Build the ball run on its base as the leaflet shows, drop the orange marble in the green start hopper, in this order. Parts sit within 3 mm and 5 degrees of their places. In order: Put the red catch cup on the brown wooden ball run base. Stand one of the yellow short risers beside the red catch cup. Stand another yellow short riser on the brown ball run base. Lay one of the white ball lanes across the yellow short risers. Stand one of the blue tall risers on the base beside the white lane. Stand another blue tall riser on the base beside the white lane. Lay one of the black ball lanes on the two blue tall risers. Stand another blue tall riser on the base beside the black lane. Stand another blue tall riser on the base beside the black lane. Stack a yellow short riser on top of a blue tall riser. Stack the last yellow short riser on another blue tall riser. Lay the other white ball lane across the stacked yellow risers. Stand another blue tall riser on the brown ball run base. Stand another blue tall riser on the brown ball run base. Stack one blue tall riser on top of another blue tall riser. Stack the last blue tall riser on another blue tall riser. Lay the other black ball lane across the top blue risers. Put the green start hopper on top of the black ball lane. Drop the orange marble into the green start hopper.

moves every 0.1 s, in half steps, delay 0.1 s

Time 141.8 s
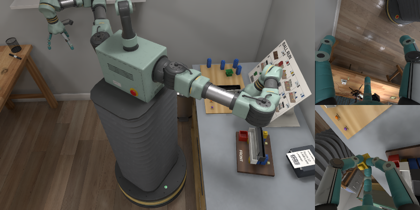C550 R591754449460592505537520409012t500481646i504503645m485510645e578687388 L340724566500600500581500442142t500582647i571459647m429459647e402674596

R549476370498506497500e453496443
R549474370498506497500
R549474370498506497500
R548476369499506498500
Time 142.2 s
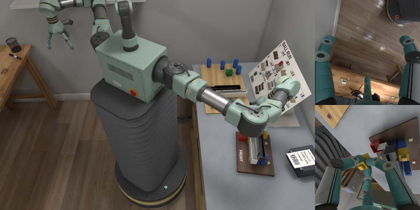C550 R599750429462592506534520408012t500481646i504503645m485510645e571687380 L340724566500600500581500441142t500582647i571459647m429459647e402674596

R548476369499504498500
R549476370499504498500e483480487
R547480371499506496500e492484493
R546490373499506496500t500512494i491496494m513488491e500488500
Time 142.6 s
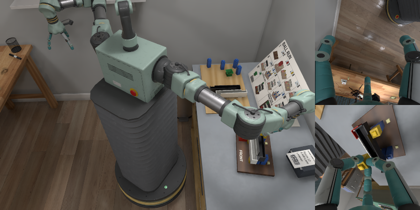C550 R608746406463592507531519407012t500481646i504503645m485510645e566683375 L340724566500600500581500442142t500582647i571459647m429459647e402674596

R534522394e502502503
R514568431499502498500
R498594470
R489590491
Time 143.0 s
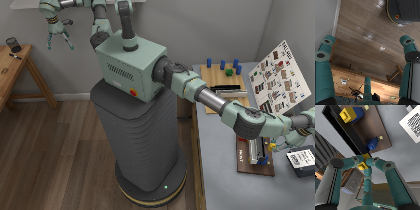C550 R613755389464593508528519406011t500481646i504503645m485510645e567684376 L340724566500600500581500442142t500582647i571459647m429459647e402674597

R489562498
hold
R496508501
Ri492496495
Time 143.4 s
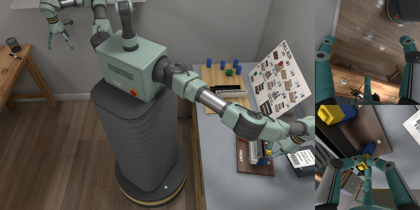C550 R612763389464593508529519406011t500481646i504503645m485510645e567686376 L340724566500600500581500441142t500582647i571459647m429459647e402674597

hold
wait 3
R496496501
hold
hold
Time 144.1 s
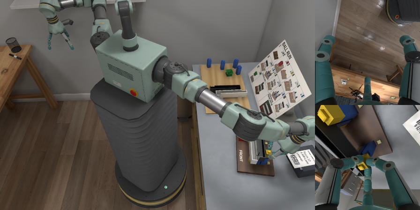C550 R612763389464593508529519406012t500481646i504503645m485510645e567686376 L340724566500600500581500442142t500582647i571459647m429459647e402674597

hold
R496498501498500497500
R494498502498500494500
R494500502
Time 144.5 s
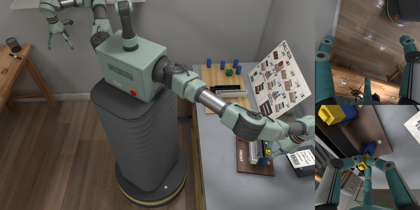C550 R612763390465593507529518406012t500481646i504503645m485510645e567686376 L340724566500600500581500442142t500582647i571459647m429459647e402674597

R496502501
R497506500
R499508498
R500508500
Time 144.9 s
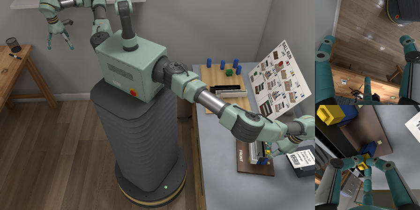C550 R611764390467594507529517406012t500481646i504503645m485510645e565686374 L340724566500600500581500442142t500582647i571459647m429459647e402674597

R499508498
R497506500
R497504500
Ri492496496m514487491
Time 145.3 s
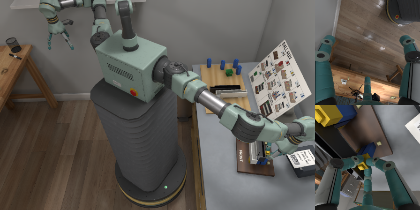C550 R611766390467594507529517406012t500481646i504503645m485510645e566687375 L340724566500600500581500441142t500582647i571459647m429459647e402674597

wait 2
Rt500506497i496498498m507493496
R499498498t500501500i500500499m501500500
Rt500499500i501501500m499501500
Rt500498500i503502500m498501500
Rt500496500i503502500m497501500
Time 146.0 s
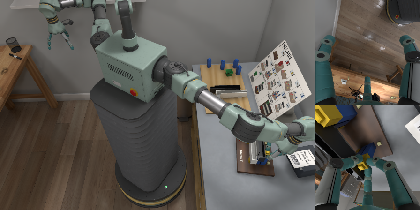C550 R611766390467594507529517406015t500480646i505503645m483511646e566687375 L340724566500600500581500442142t500582647i571459647m429459647e402674597

Rt500493500i511506500m494503500
Rt500493500i515508501m493503500
Rt500497500i514507501m496501500
R497492500t500501501m499499501e500504497
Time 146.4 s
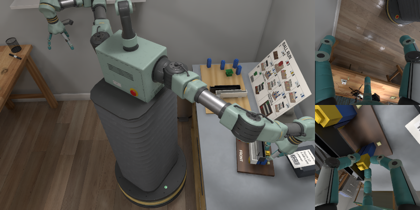C550 R611766390467594507529517406032t500473646i515509645m478514646e566687375 L340724566500600500581500442142t500582647i571459647m429459647e402674597

R497472500e492498496
R497446502i502501501e489492491
R497420520499504498500
R496412545496508495500
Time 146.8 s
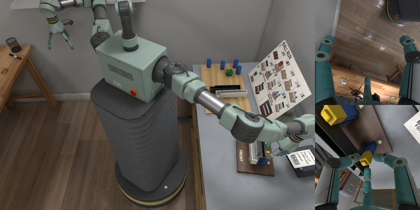C550 R611761390467594507529517406035t500474647i522512646m478513647e565686374 L340724566500600500581500442142t500582647i571459647m429459647e402674596

R496436582493516490500
R495472612492520486500
R495500632491524484500
R494510638494524485500e527526520
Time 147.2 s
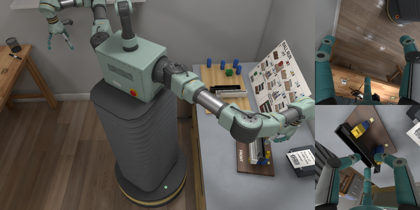C550 R611752405473596506521511403035t500475647i522513647m478513647e563684373 L340724566500600500581500442142t500582647i571459647m429459647e402674596

R494512638494526485500e534528530 Le500500500
R495512635495526484500
R496510637495526484500
R496512637495526484500
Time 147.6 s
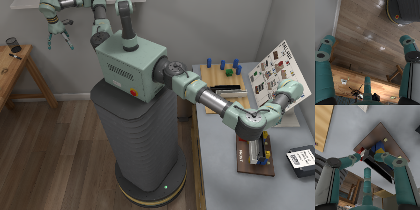C550 R611754429484599505507506400035t500475647i522513647m478513647e569688377 L340724566500600500581500441142t500582647i571459647m429459647e402674596

R494512638497526482500
R493512636497526482500
R493512636499528481500
R493514636500528483500
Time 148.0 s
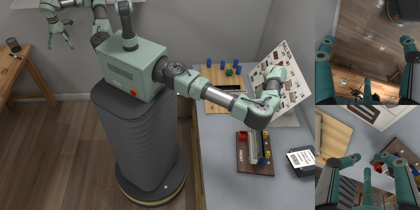C550 R611757457496600503490503401035t500475647i522513647m478513647e581688392 L340724566500600500581500442142t500582647i571459647m429459647e402674596

R495514635500526483500
R495512635500526483500
R496512637500526483500e553498624
R496514637501526482500e545498630
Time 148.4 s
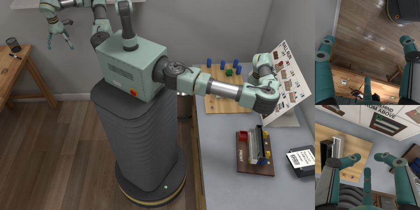C550 R610759478505600502477504403035t500475647i522513647m478513647e589689406 L340724566500600500581500442142t500582647i571459647m429459647e401674596

R497520631503526483500
R494530618503522483500
R496542582502516489500
R496546545502508493500
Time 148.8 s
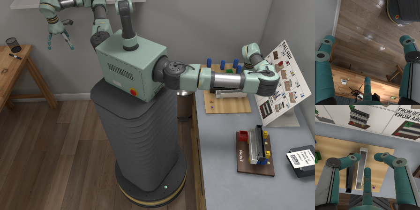C550 R610764500515599501463507407035t500475647i522513647m478513647e596689428 L340724566500600500581500442142t500582647i571459647m429459647e401674596

R498536514
hold
hold
hold
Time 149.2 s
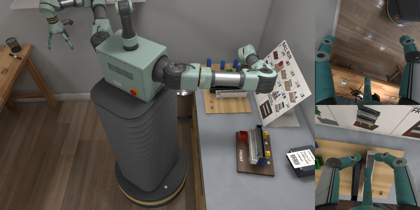C550 R610770504517598502461508408035t500475647i522513647m478513647e597692435 L340724566500600500581500442142t500582647i571459647m429459647e401674596

hold
Rt500493500i504503500m496503500
Rt500488502i508505502m492505502
Rt500488502i508505502m492505502
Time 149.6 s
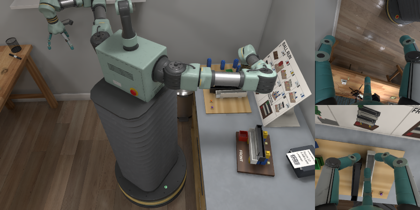C550 R610770504517598502461509408040t500471647i524514647m476514647e597693435 L340724566500600500581500442142t500582647i571459647m429459647e401674596

Rt500488502i508505502m492505502
Rt500488501i509505501m491505501
Rt500488500i509505501m491505501
Rt500488500i509505501m491505501
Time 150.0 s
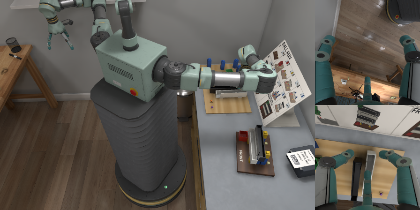C550 R610770504517598502461509408066t500456649i534520649m466520649e597693435 L340724566500600500581500442142t500582647i571459647m429459647e401674596

Rt500487499i509505500m491505500
Rt500488499i509505500m491505500
Rt500488499i509505500m491505500
Rt500488498i509505500m491505500
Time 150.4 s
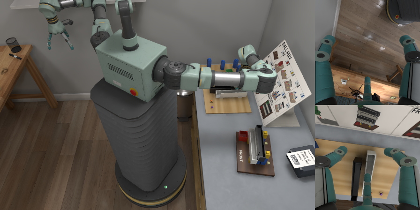C550 R610770504517598502461509408092t500441649i544526650m456526650e597693435 L340724566500600500581500442142t500582647i571459647m429459647e401674596

Rt500488497i509505499m491505499
Rt500488497i509505499m491505499
Rt500488497i509505499m492505499
Rt500488496i509505498m494503499
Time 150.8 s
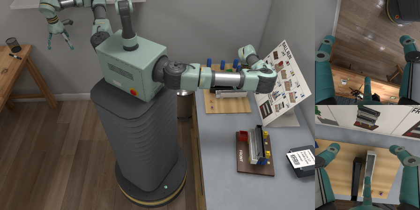C550 R610770504517598502461509408118t500426646i555532649m445532649e597692435 L340724566500600500581500442142t500582647i571459647m429459647e401674596

Rt500488495i509505497m495503499
Rt500488495i509505498m496502500
Rt500489495i509505497m497502500
Rt500492496i509505497m497502500
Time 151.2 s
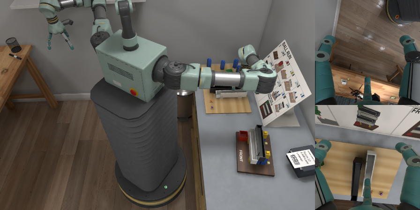C550 R610770504517598502461509408140t500411640i565538647m439535648e597692435 L340724566500600500581500442142t500582647i571459647m429459647e401674596

Rt500494496i509505496m497502499
Rt500495497i508505496m497502499
Rt500496498i508505496m497502500
Rt500497498i508505495m498501500
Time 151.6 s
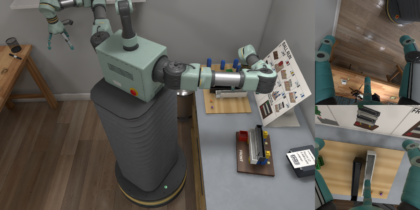C550 R610770504517598502461509408142t500403636i575543643m436537648e597693435 L340724566500600500581500442142t500582647i571459647m429459647e401674596

Rt500497498i508505495m498501500
Rt500496498i508504495m497502500
Rt500495497i508504494
Rt500494496i508504494m497502499
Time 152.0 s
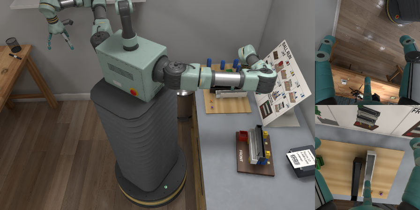C550 R610770504517598502461509408142t500398633i584549637m432539648e597693435 L340724566500600500581500442142t500582647i571459647m429459647e401674596

Rt500493495i506504495m498501499
Rt500493495m498501499
Ri503502498
Rt500497498i503501498
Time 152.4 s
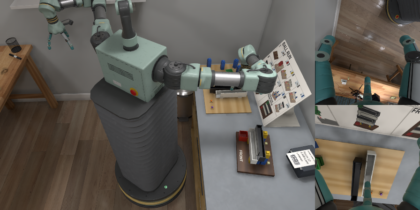C550 R610770504517598502461509408142t500390628i591553632m430541647e597692435 L340724566500600500581500442142t500582647i571459647m429459647e401674596

Ri503501498
Ri503501498
Ri502502498
Ri502502498
Ri502502498
R500500497
R500512497
R500526497i501500499
R499536498
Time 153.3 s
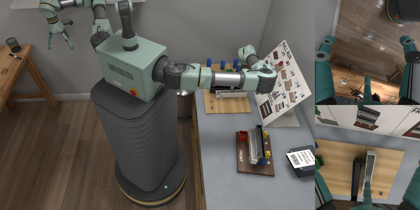C550 R610771504517598502461509408142t500388626i597556627m429541647e597693435 L340724566500600500581500442142t500582647i571459647m429459647e401674596

R499538498
R499536498
R500534497
R498522497
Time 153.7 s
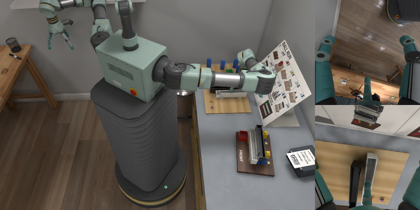C550 R610777504517598502461509408142t500388626i597556627m429541647e597696436 L340724566500600500581500442142t500582647i571459647m429459647e401674596

R498510497
hold
Rm499500500
hold
Rm498500500
R499500498m498500499
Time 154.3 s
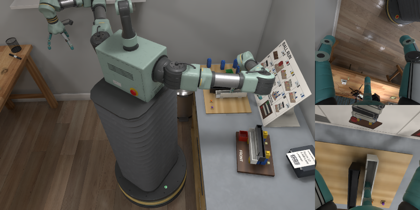C550 R610780504517599502461509408142t500388626i597556627m429541647e597697437 L340724566500600500581500442142t500582647i571459647m429459647e401674596

R502500499
R509500499
R516500498m500499499
R523500498m502499500
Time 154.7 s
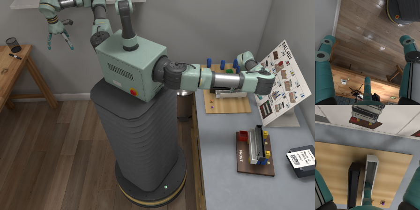C550 R610780504517599502461508408142t500388626i597556627m427542646e597697437 L340724566500600500581500442142t500582647i571459647m429459647e401674596

R526500498m504498502
R528500497m504499502
R525502497m504500502
R518502497m504500502
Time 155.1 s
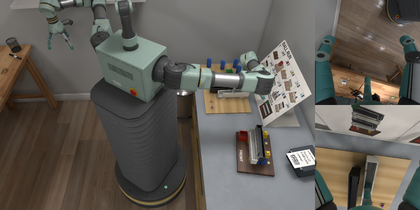C550 R615780504517599502461508408142t500388626i597556627m427541645e597697437 L340724566500600500581500442142t500582647i571459647m429459647e401674596

hold
hold
Rm505498503
Rm506496503
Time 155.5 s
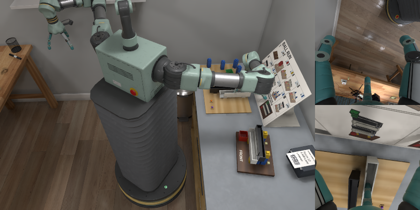C550 R617780504516599502461508408142t500388626i597556627m427543645e597698437 L340724566500600500581500442142t500582647i571459647m429459647e401674596

R500496497m507495504
R500480497m507494503
R500460497
R500446497m501498500
R499444498m497502498
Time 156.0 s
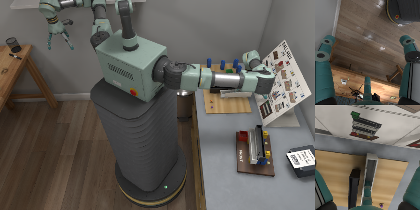C550 R617777504517599502461508408142t500388626i597556627m433538649e597695436 L340724566500600500581500442142t500582647i571459647m429459647e401674596

R498460497m496503498
hold
Rm498502499
hold
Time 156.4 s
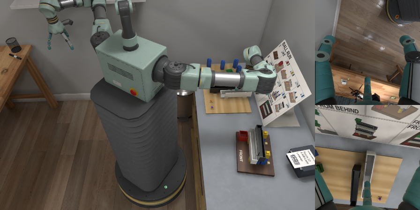C550 R617771504517598502461509408142t500388626i597556627m430540647e597693435 L340724566500600500581500442142t500582647i571459647m429459647e401674596

hold
R495500496498492504500t500532519i467481519m507496500
R487500492498484507500t500542520i464479519m511494500
R479502488494472512500t500537516m510494500
R474502484493464515500i481489505m509495500
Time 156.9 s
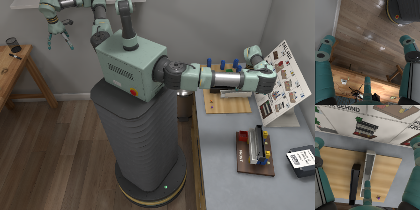C550 R616771503515599502466507406138t500420644i569540644m438536647e597693435 L340724566500600500581500442142t500582647i571459647m429459647e401674596

R471504484495460516500t500506501i486492501m510494499
R471504484496460518500t500503501i488493501m510494500
R475502486497466517500t500502500i489494500m510494500
R481502487499474513500t500503500i489494500m511494500
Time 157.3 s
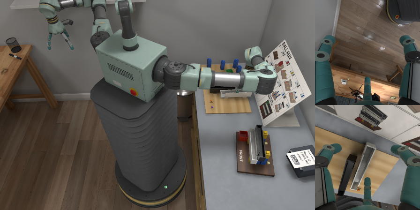C550 R611772501506600501486501401111t500431647i553531646m448530646e597693434 L340724566500600500581500442142t500582647i571459647m429459647e401674596

R489500491500486507500t500506500i490494500m510494500
Rt500510500i490494500m510494500
R498498497498498501500t500512500i490494500m510494500
Rt500512500i490494500m510494500
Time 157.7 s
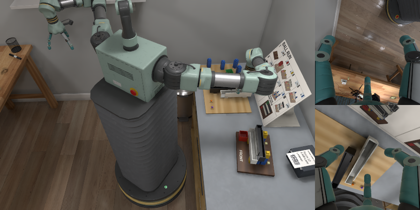C550 R608772500500600500498500400086t500440647i540523647m460523647e597693433 L340724566500600500581500442142t500582647i571459647m429459647e401674596

Rt500511500i495497500m504498500
Rt500510500i496498500m504498500
Rt500511500i496498500m503498500
Rt500512500
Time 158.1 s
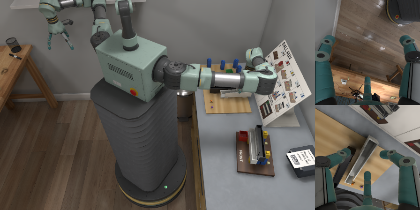C550 R608772500500600500498500400068t500452647i534519647m467519647e597693433 L340724566500600500581500442142t500582647i571459647m429459647e401674596

Rt500502499i497498499m503498499
Rt500505499i491495498m509495498
Rt500501500i499500500m501500500
R499508498t500508499i495497499m505497499
